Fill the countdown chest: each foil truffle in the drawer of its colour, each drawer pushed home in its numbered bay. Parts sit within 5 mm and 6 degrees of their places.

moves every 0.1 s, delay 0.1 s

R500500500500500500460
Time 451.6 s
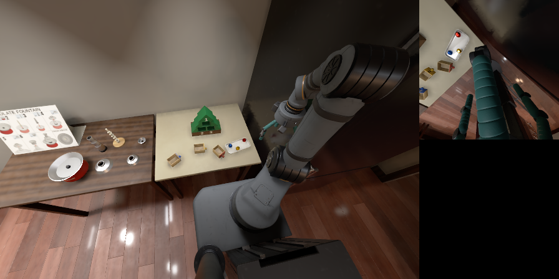C557 R579651357500600500598500519128e566539314

R497500503500503500460
R492500507500509500460
R486501512500517500460
R480501518500524500460
R476501522500529500460
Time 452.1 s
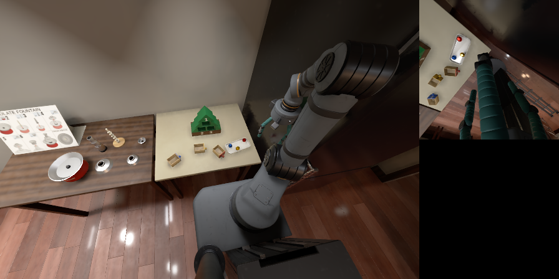C557 R574652360500600500600500500099e564539317

R473501525500533500460
R472501526500535500462
R471501526501535500500
R471501525501535500500
R471501525501535500500
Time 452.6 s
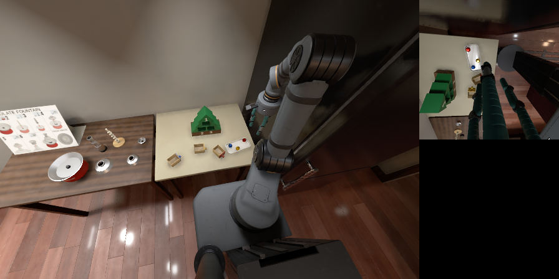C557 R559652374500600500581500441053e554540328

R473501524500533500500
R477501522500529500500
R483501516501522500500
R489500511501515500500
R494499506501508500500
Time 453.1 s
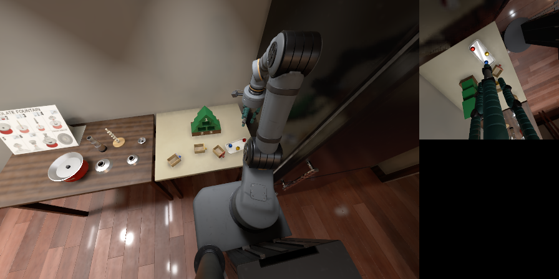C557 R547653385500600499540500408047e545542338

hold
hold
hold
R500502500
R500506500e501506500
R500512500e501513499
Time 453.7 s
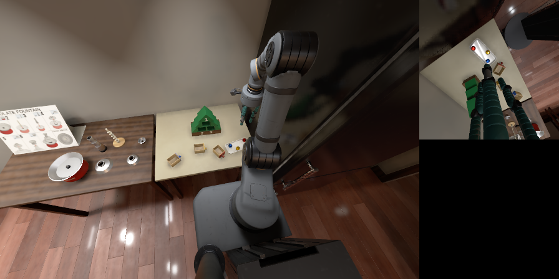C557 R546653386500600500536500407047e544543339

R500517500e501518499
R500521500e500520501
R500526500e500521503
R500524500e500521502
R500520500e500520500
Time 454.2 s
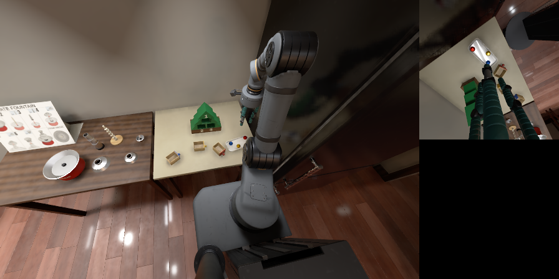C557 R546654386500600500536500407047e544543340

R500519500e500520499
R500520500e500520500
R500521500e500520500
R500520500e500520500
R500519500e500520500
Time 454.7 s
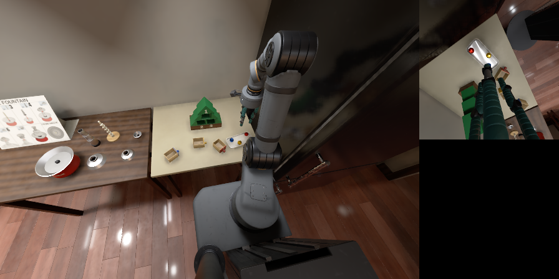C557 R546655386500600500536500407047e544543340

R500520500e500520500
R500519500e500520499
R500520500e500520500
R500519500e500520500
R500520500e500520500
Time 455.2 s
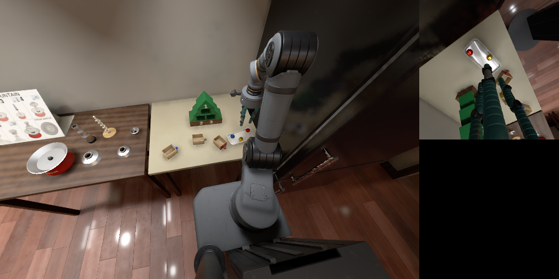C557 R546654386500600500536500407047e544543340

R500519500e500520500
R500520500e500520500
R500518500e500520499
R500514500e500519496
R500508500e500513497
